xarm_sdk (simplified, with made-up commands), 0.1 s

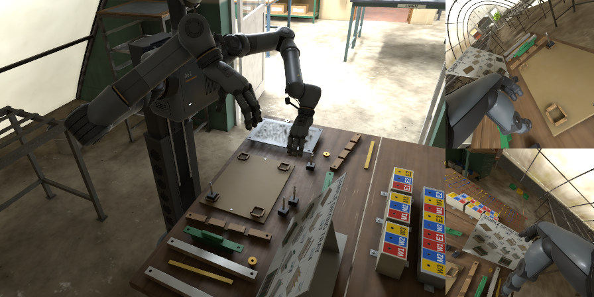R 476 -247 495, 0 0 -100, 100 0 0, 96, tips 17 -13 122, 29 106 123, 6 107 125, -18 107 121. L 444 169 133, 0 0 -100, -21 98 0, 53, tips 17 -12 123, 27 -82 125, 6 -82 125, -16 -82 121. Base. Camera 920 -827 893, -54 62 -57, 78 62 -6
right.set_servo_cartesian([475.8, -246.8, 494.8, -180.0, 0.0, 90.0])
right.set_gripper_position(850)
right.move_thumb(16.8, -12.7, 121.9)
right.move_index(29.1, 106.0, 123.5)
right.move_middle(5.6, 107.0, 124.6)
right.move_ring(-18.0, 106.8, 121.1)
left.set_servo_cartesian([443.9, 169.1, 133.1, -180.0, 0.0, -168.1])
left.set_gripper_position(473)
left.move_thumb(16.5, -12.0, 123.3)
left.move_index(26.7, -81.9, 124.8)
left.move_middle(5.6, -81.8, 124.7)
left.move_ring(-15.7, -82.1, 121.3)
base.move(0.0, 0.0, 0.0)

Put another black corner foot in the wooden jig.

right.set_servo_cartesian([475.9, -246.9, 494.7, -180.0, 0.0, 90.0])
left.set_servo_cartesian([468.0, 211.8, 126.0, -180.2, -0.1, -168.2])
left.set_gripper_position(477)
left.move_thumb(16.6, -11.7, 123.3)
left.move_index(26.3, -82.1, 124.8)
left.move_middle(5.6, -81.9, 124.7)
left.move_ring(-15.9, -82.2, 121.3)
base.move(-0.2, 0.0, 0.0)
